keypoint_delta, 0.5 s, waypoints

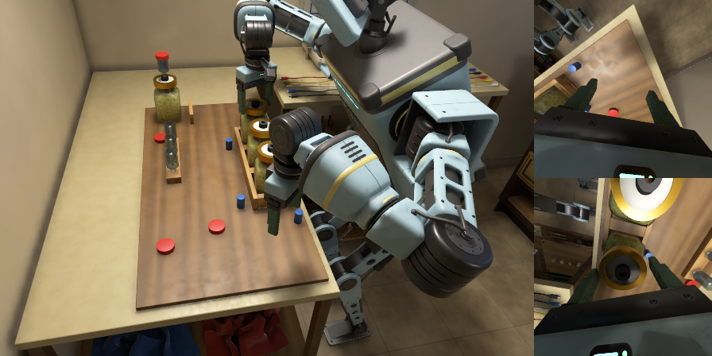R -4 567 1015, 0 100 0, -78 0 -62, 86. L 69 574 569, 0 100 -1, -52 -1 -85, 86. Base. Camera 735, 3 64 77, 100 -5 0

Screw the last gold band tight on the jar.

R500500499398500540599500462 L500500500 B500500500
